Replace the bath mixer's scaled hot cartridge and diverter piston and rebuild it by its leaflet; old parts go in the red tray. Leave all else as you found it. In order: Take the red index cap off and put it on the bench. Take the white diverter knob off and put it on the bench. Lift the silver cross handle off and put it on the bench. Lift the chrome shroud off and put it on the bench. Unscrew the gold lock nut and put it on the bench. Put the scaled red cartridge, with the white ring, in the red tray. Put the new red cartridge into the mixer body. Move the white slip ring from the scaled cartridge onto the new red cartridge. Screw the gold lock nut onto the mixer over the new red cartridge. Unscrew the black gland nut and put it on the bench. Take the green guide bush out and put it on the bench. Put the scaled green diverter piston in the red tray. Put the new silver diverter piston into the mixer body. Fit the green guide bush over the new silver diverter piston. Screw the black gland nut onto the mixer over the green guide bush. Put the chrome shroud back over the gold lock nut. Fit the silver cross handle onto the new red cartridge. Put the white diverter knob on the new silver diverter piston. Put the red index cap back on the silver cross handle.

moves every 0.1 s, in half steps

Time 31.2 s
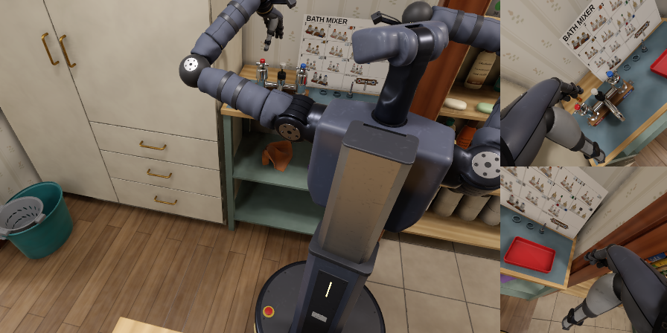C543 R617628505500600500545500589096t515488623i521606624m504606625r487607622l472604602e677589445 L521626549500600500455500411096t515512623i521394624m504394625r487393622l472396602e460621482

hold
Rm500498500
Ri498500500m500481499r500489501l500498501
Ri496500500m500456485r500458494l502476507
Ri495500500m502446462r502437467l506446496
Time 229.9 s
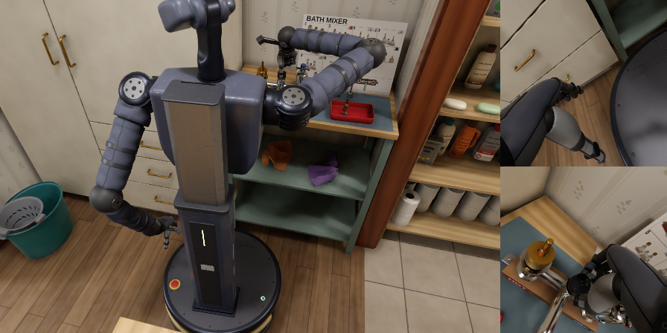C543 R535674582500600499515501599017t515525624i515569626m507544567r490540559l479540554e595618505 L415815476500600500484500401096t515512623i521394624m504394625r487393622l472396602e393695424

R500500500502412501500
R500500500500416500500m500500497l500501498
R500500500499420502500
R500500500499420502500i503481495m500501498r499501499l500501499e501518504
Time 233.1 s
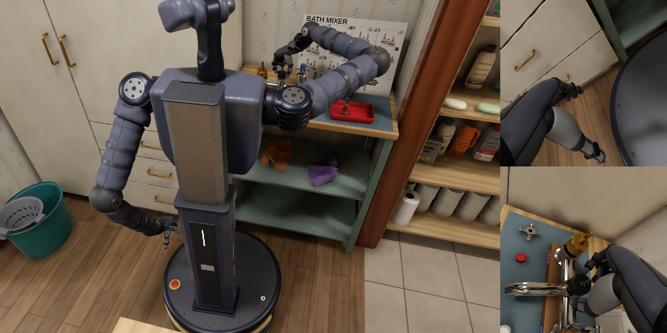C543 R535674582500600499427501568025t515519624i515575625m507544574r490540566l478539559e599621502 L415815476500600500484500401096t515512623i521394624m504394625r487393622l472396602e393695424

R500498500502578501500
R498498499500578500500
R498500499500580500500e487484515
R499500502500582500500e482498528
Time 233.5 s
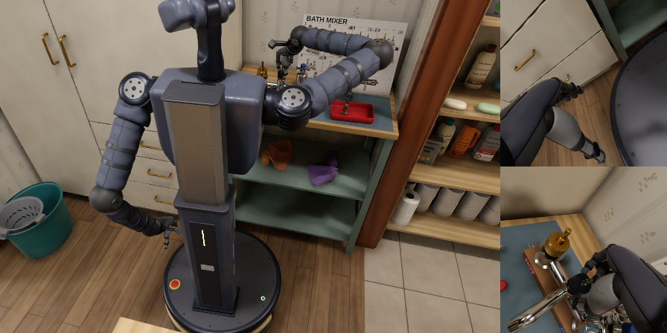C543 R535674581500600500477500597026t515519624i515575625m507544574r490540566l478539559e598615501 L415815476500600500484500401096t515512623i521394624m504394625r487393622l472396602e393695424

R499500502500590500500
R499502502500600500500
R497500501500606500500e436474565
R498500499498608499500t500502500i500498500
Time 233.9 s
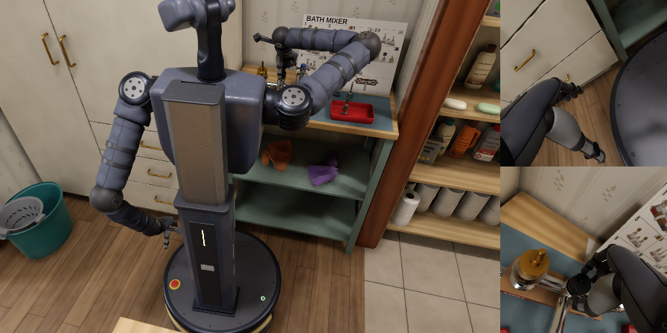C543 R535674582499600500546500589026t515519624i515575625m507544574r490540566l478539559e589612511 L415815476500600500484500401096t515512623i521394624m504394625r487393622l472396602e393695424

R500498500499596497500t500505500i500495500
R500500500499578497500t500505500
R500500500498548499500t500505500i500495500e460496531
R501500498498520499500t500501500i499500500
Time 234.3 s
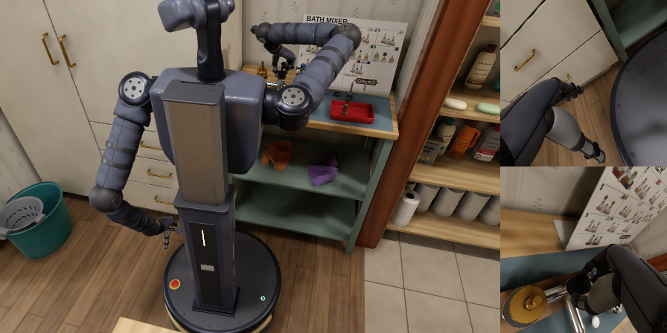C543 R535674582500600501586500551019t515523625i515571626m507544574r490540566l478539559e577611521 L415815476500600500484500401096t515512623i521394624m504394625r487393622l472396602e393695424

Rt500505499i500494499
Rt501512497i501487497m500500497r500500498l501501498
Rt502518495i503481495r500500497
R498498499m500500497r500500497l501500497
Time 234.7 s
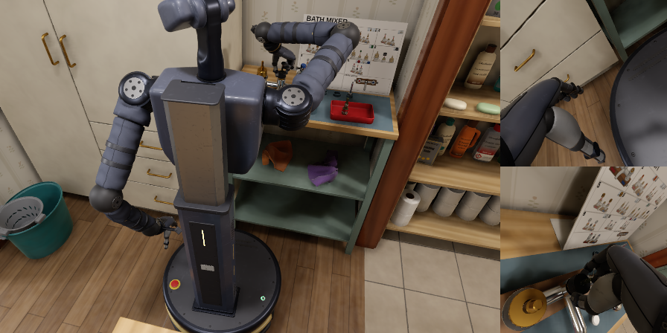C543 R535674582500600500587500549017t515524624i515570625m507544572r490540564l479540558e576611521 L415815476500600500484500401096t515512623i521394624m504394625r487393622l472396602e393695424

R498496499t501519495i502481495m500500497r500500497l500500498
R500496500500482500500m500500497r500500497l500500498
R500496500500458500500m500500497r500500497l500500498
R501496498500432500500
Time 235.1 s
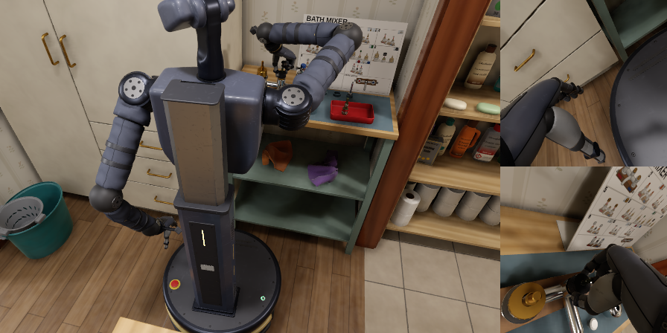C543 R535674582500600500582500557017t515525624i514570625m507544569r490540561l479540555e579611519 L415815476500600500484500401096t515512623i521394624m504394625r487393622l472396602e393695424

R500496500499414502500m500500497r500501497l500501498e560506446
R500496500499404502500
R499496497500400500500m500500497l500501498
R498498499502402501500m500500497r500501498l500501498e553524442
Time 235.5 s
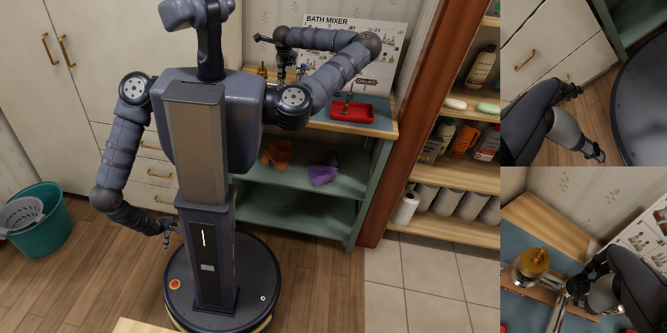C543 R535673582501600499523501597017t515525624i514570625m507544565r490541558l478541553e592614508 L415815476500600500484500401096t515512623i521394624m504394625r487393622l472396602e393695424

R500498500501406503500
R500496500501412503500
R500498500500416500500m500501500r499502499
R500498500500418500500
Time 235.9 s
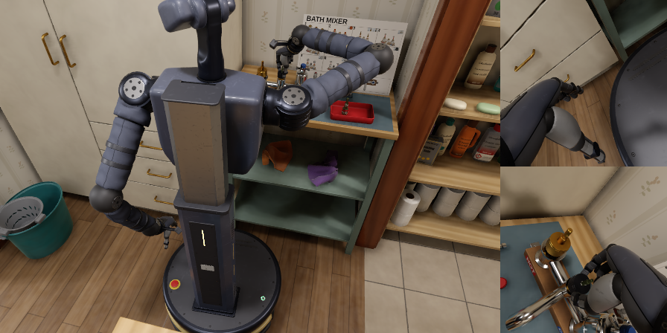C543 R535673582501600500458501591017t515525624i514570625m507544563r490542556l478542551e599620501 L415815476500600500484500401096t515512623i521394624m504394625r487393622l472396602e393695424

R498496499501420503500
R498496499501420503500e494556523
R500498500500414500500
R500502500499406497500
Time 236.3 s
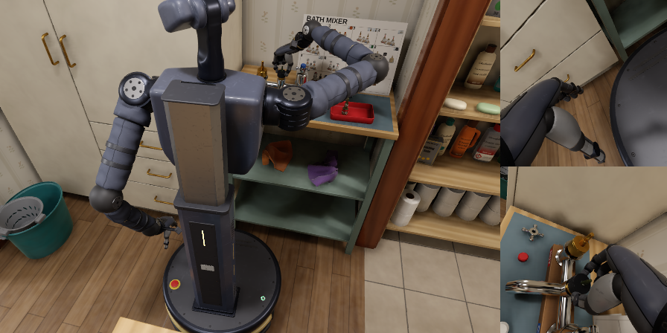C543 R535673582500600500414500551017t515525624i514570625m507545563r490543556l478542551e598629505 L415815476500600500484500401096t515512623i521394624m504394625r487393622l472396602e393695424

R497502501500410500500
R498502499500424500500
R501500498500450500500
R501496498500478500500
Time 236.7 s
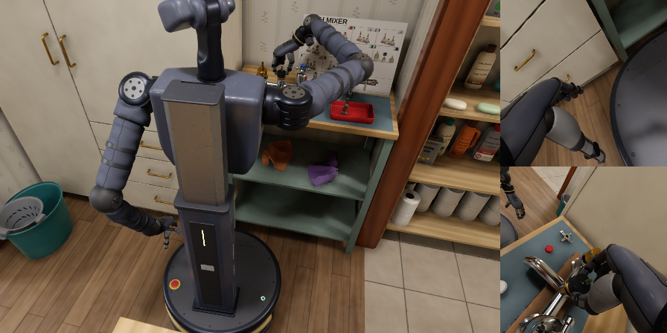C543 R535673582499600500400499499017t515525624i514570625m507545563r490543556l478542551e590633514 L415815476500600500484500401096t515512623i521394624m504394625r487393622l472396602e393695424

R500496500
hold
hold
Rt499518495
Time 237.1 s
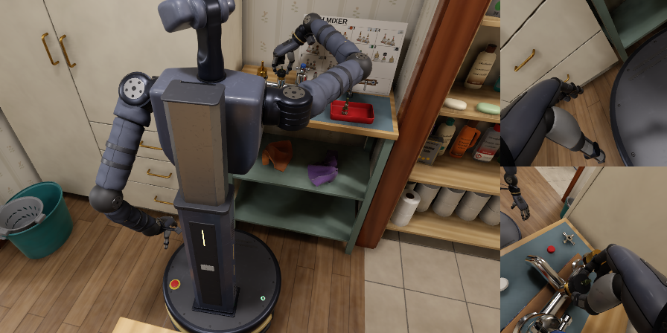C543 R535672582500600500400500497017t515525624i514570625m507545563r490543556l478542551e590633515 L415815476500600500484500401096t515512623i521394624m504394625r487393622l472396602e393695424

hold
R500494500
R500486500
R500472500
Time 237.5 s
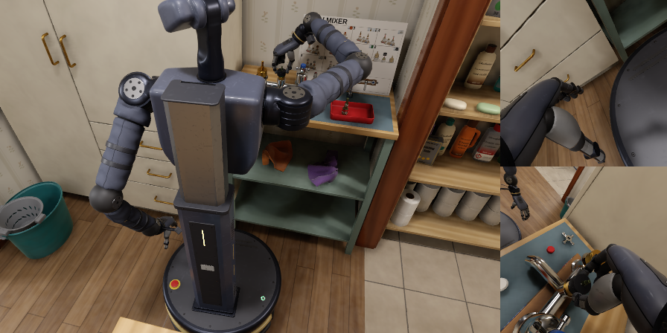C543 R535671582500600500400500497017t513525624i514570625m507545563r490543556l478542551e590633515 L415815476500600500484500401096t515512623i521394624m504394625r487393622l472396602e393695424

R501458498
R503438499
R505416497e492458504
R512416496500504500500e497454497
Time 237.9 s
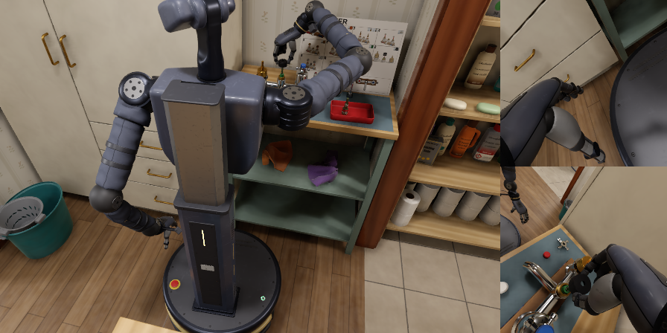C543 R535661582500600500400500497017t513525624i514570625m507545563r490543556l478542551e589627515 L415815476500600500484500401096t515512623i521394624m504394625r487393622l472396602e393695424

R524436491500516500500
R539462485498534499500t502518495
R547482484500550500500
R552500482500558500500
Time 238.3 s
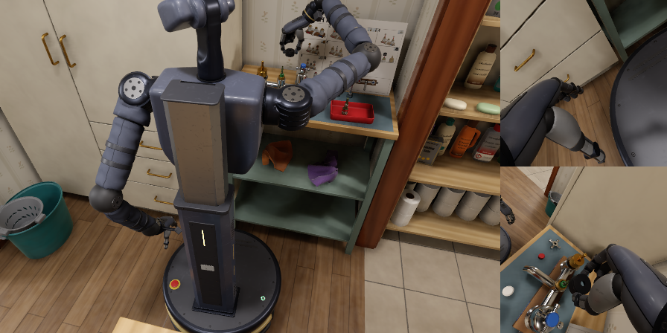C543 R543649579500600500402500520017t514525624i514570625m507545563r490543556l478542551e595623508 L415815476500600500484500401096t515512623i521394624m504394625r487393622l472396602e393695424

R557510481500560500500
R559514480500560500500e545502422
R562518478500562500500
R562518478500562500500
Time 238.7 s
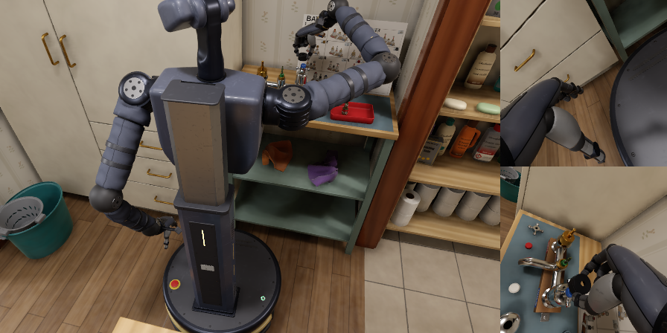C543 R554651576500600500417500556017t514525624i514570625m507545563r490543556l478542551e605624492 L415815476500600500484500401096t515512623i521394624m504394625r487393622l472396602e393695424

R560518478500560500500
R558522479502560501500
R552526482500562500500
R547530484500560500500
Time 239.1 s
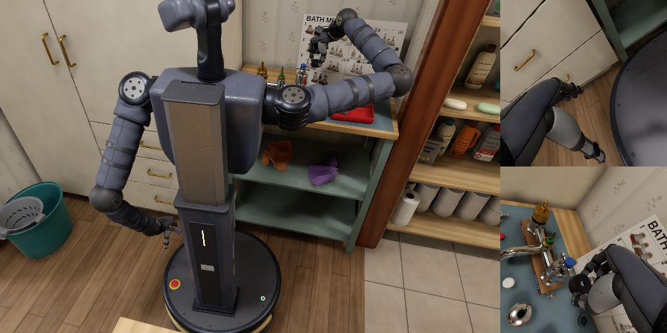C543 R567656571500600500451499587017t514525624i514570625m507545563r490543556l478542551e610626479 L415815476500600500484500401096t515512623i521394624m504394625r487393622l472396602e393695424

R542534487500556500500
R536548487500542500500
R531566489500520500500e506512470
R523580493
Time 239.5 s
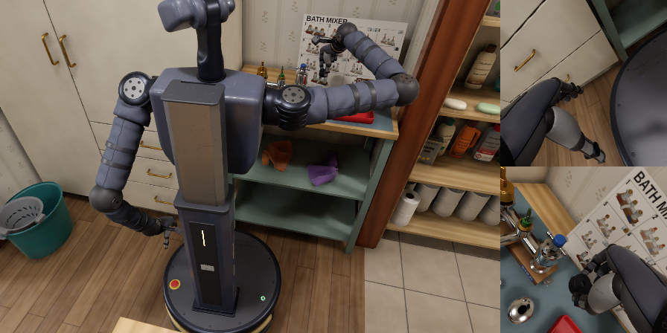C543 R576665569500600501484499599017t514525624i514570625m507545563r490543556l478542551e612629471 L415815476500600500484500401096t515512623i521394624m504394625r487393622l472396602e393695424

R514584496
R505588497
R500588500
R498578499
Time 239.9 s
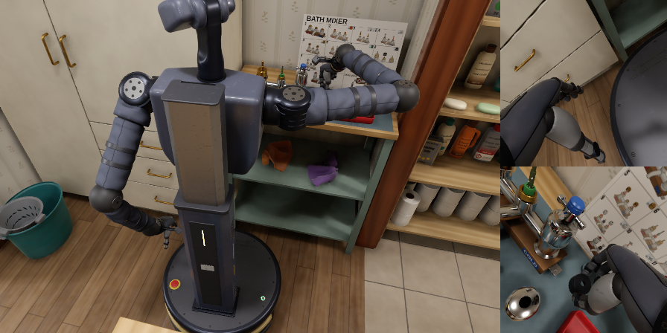C543 R578686568500600500485500599017t514525624i514570625m507545563r490543556l478542551e612633470 L415815476500600500484500401096t515512623i521394624m504394625r487393622l472396602e393695424

R498566499
R500548500
R500530500
R500516500
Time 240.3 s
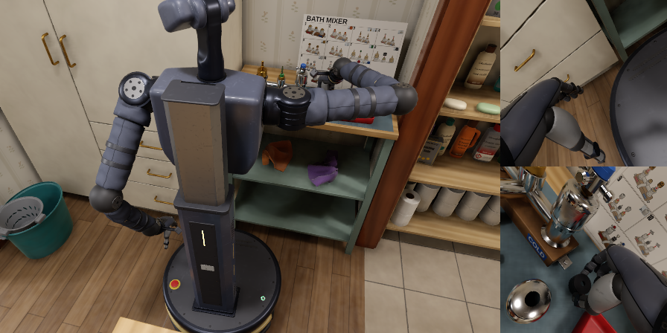C543 R578696568500600500485500599017t514525624i514570625m507545563r490543556l478542551e612636470 L415815476500600500484500401096t515512623i521394624m504394625r487393622l472396602e393695424

hold
Rt503518495
hold
hold
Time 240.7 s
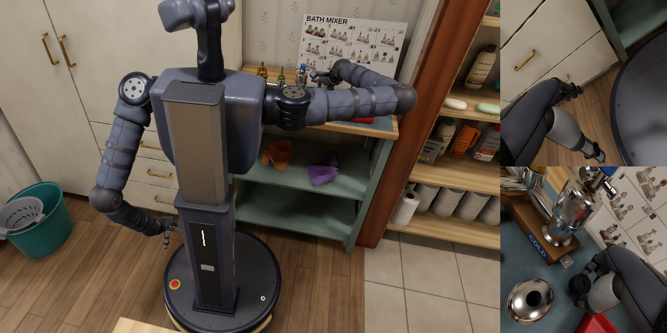C543 R578697568500600501485499599017t514525624i514569625m507545563r490543556l478542551e612636470 L415815476500600500484500401096t515512623i521394624m504394625r487393622l472396602e393695424

Rt501509498i502490498
Rt499500500i500499500
Rt499499500i500501500
Rt499498500i500503500
Rt499497500i500504500
Rt500493500i500507500m500499503r500499502l500499501
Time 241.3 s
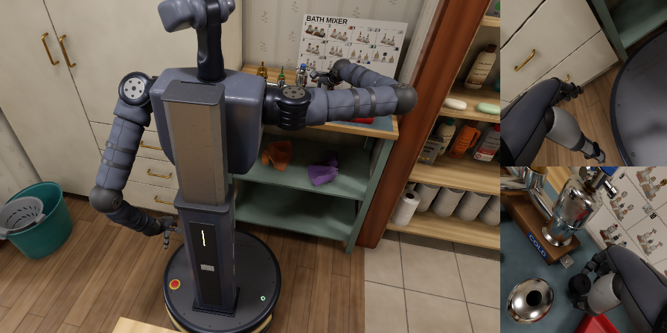C543 R578697568500600500485500599022t514522624i514573626m507545563r490543556l478542551e612636470 L415815476500600500484500401096t515512623i521394624m504394625r487393622l472396602e393695424

Ri500505500m500499507r501497503l500500503
Rt501496500m500498507r500498506l500499503
Rm499500506r500499504l501498505
Rm499500504l501498504
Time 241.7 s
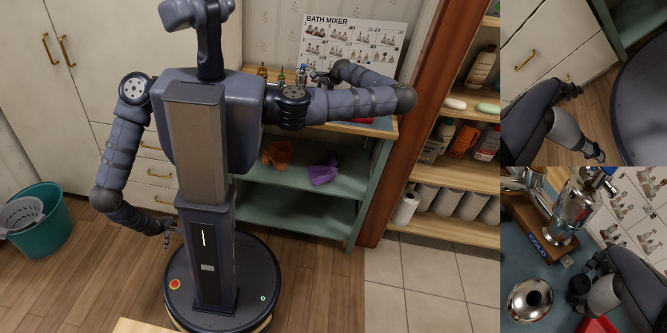C543 R578697568500600500485500599030t515516624i514578626m507543571r490540561l478540555e612636470 L415815476500600500484500401096t515512623i521394624m504394625r487393622l472396602e393695424

R500494500m500500503r500500502l500500503
R500482500m500500502r500500502l500500502
R500460500r500500502
R498434499r500500502l501500501
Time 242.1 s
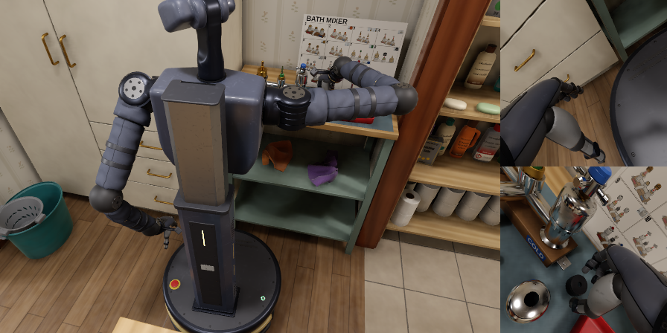C543 R578693568500600500485500599030t515516624i514578626m506543574r490540563l478539558e612635470 L415815476500600500484500401096t515512623i521394624m504394625r487393622l472396602e393695424

R498412499r500500502l501500501e499478496
R500400500r500500502e498472499
R495394503
R485394506
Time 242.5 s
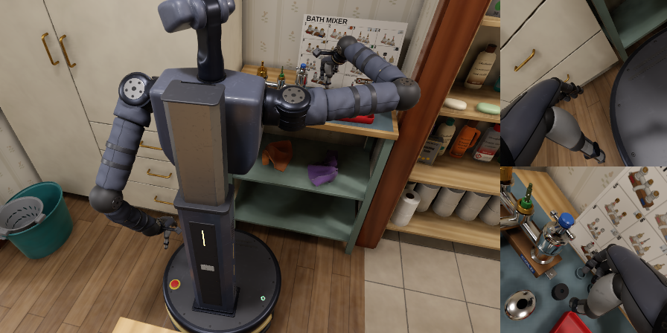C543 R578673568500600501485499599030t515516624i514578626m506544574r490540566l479539559e612630470 L415815476500600500484500401096t515512623i521394624m504394625r487393622l472396602e393695424

R465406511498494499500t500505500i500494500
R440428522497484501500
R418454530499476504500t500505500i500494500
R405478534499472504500t500504500i500494500
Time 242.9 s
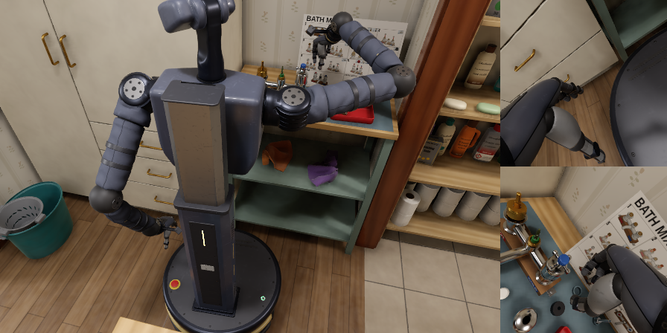C543 R566657572499600500474500597023t515520624i515573626m506543574r490540566l479539559e609625479 L415815476500600500484500401096t515512623i521394624m504394625r487393622l472396602e393695424

R399494536499472504500t500504500e474478571
R397500537499472504500t500504500
R404502535498474506500t501506499i501493498
R414508530498476506500t500502500i500499500
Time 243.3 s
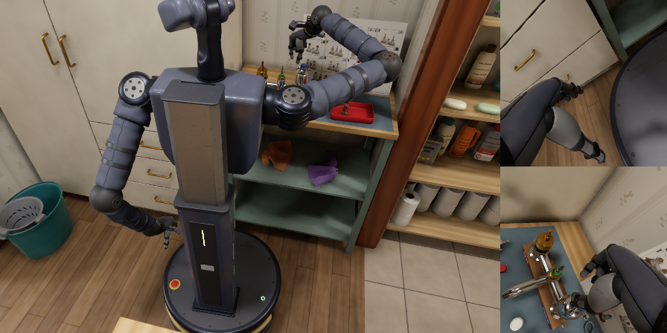C543 R544656579496600497455501589015t515525624i515567625m506543574r490540566l479539559e603622495 L415815476500600500484500401096t515512623i521394624m504394625r487393622l472396602e393695424

R436514521501482504500i500501500
R465522511
R488520504500498500500
R497510501
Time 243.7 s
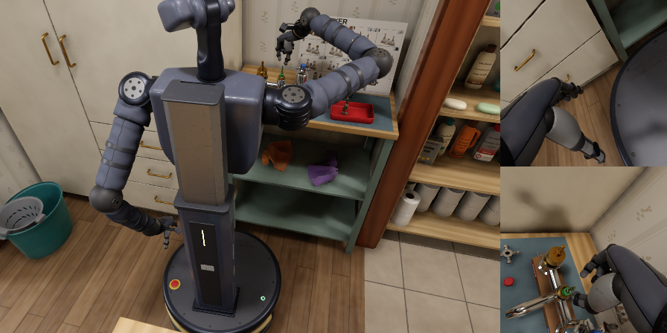C543 R535660582495600497448500585015t515526624i515568625m506544574r490540566l479539559e599623501 L415815476500600500484500401096t515512623i521394624m504394625r487393622l472396602e393695424

hold
hold
hold
R503514499
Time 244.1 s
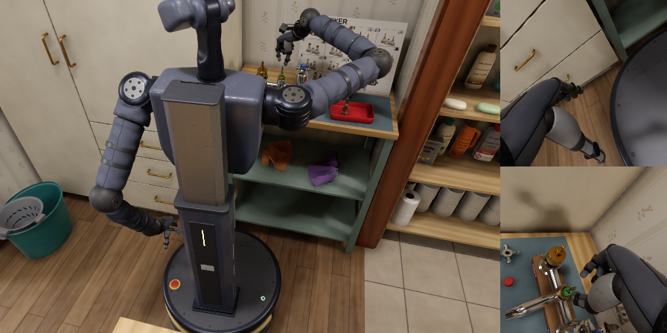C543 R535660582495600497448500585015t515526624i515568625m506544574r490540566l479539559e599623501 L415815476500600500484500401096t515512623i521394624m504394625r487393622l472396602e393695424

R504532499
R503550499e506514494
R502558501e506518496
R500552500e503516499
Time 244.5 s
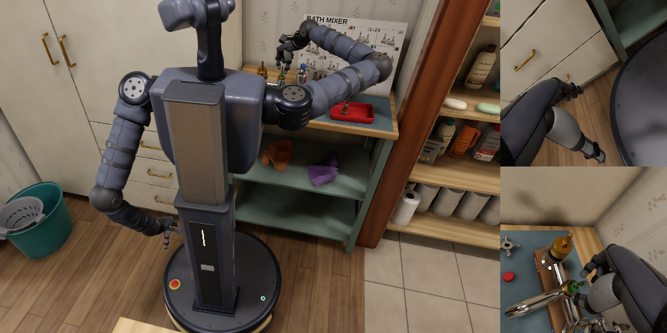C543 R535671582495600497448500585015t515526624i515568625m506544574r490540566l479539559e600626501 L415815476500600500484500401096t515512623i521394624m504394625r487393622l472396602e393694424

R498534499
R498516499
hold
hold
Rt500504500i500497500
